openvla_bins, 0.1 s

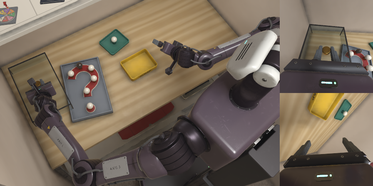R 119 -219 1427, -35 -36 87, -83 -31 -46, 110. L -449 -41 1337, -41 -43 80, 88 -43 22, 27. Base. Camera 1406, 4 -39 -92

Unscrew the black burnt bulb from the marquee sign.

128 128 128 128 128 128 255 136 119 131 127 128 131 0 130 131 131
